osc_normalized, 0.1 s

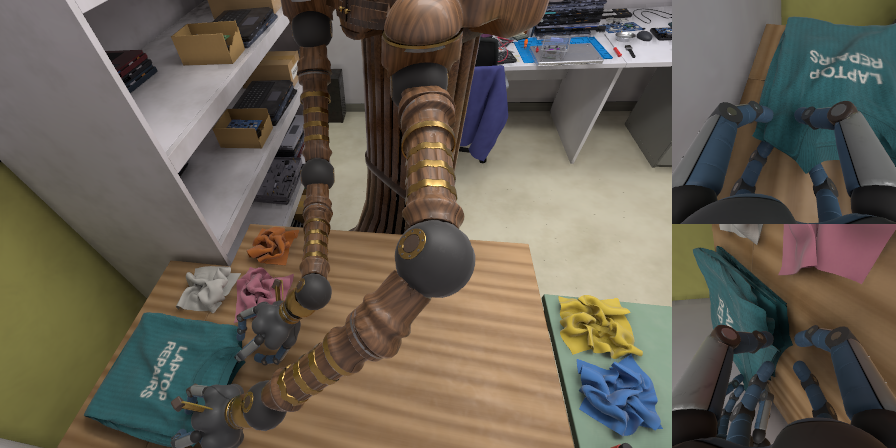R 678 314 837, 68 -26 -69, -20 83 -51, 49, tips 0 -35 179, 34 0 179, 0 34 179, -35 0 179. L 853 419 848, 62 -43 -65, -2 -84 54, 49, tips 0 35 179, 35 0 179, 0 -35 179, -34 2 178. Base. Camera 589 790 1699, -28 -61 -74, -84 52 -11

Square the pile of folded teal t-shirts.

[0.003, 0.001, -0.001, 0.000, 0.000, 0.000, 0.49, 0.000, 0.000, 0.000, 0.000, 0.000, 0.000, 0.000, 0.000, 0.000, 0.000, 0.000, 0.000, -0.024, 0.018, -0.007, 0.009, 0.003, 0.001, 0.49, 0.000, 0.000, 0.000, 0.000, 0.000, 0.000, 0.000, 0.000, 0.000, -0.006, 0.000, 0.000, 0.000, 0.000, 0.000]
